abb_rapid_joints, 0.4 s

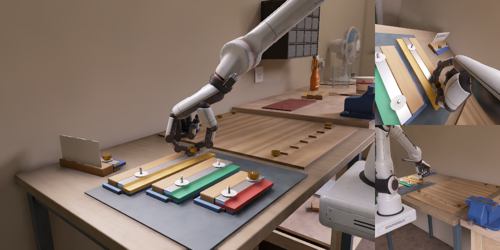R joints -25 -2 129 5 18 -17, 525 248 35, -1 0 -100, 87 49 -1, 0, tips 12 51 154, 38 80 156, 9 63 98, -14 59 88, -30 57 79. Torso joints 435. Camera -38 858 317, 67 -71 -24, -73 -68 -4
MoveAbsJ [-25.4,-1.9,129.4,5.2,17.5,-17.2], vmax, fine, tool0;
g_MoveTo 0.0;
Set_thumb [11.9,50.8,154.3];
Set_index [38.0,80.1,156.3];
Set_middle [9.2,63.4,98.3];
Set_ring [-13.6,59.4,87.7];
Set_little [-30.2,57.1,79.0];
Set_torso [434.8];

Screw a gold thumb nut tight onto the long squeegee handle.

MoveAbsJ [-25.4,-1.8,129.3,5.1,17.5,-17.0], vmax, fine, tool0;
Set_thumb [24.7,53.4,151.4];
Set_index [28.2,77.8,153.3];
Set_middle [9.2,63.4,97.6];
Set_ring [-13.7,59.3,87.1];
Set_little [-29.8,57.2,79.2];
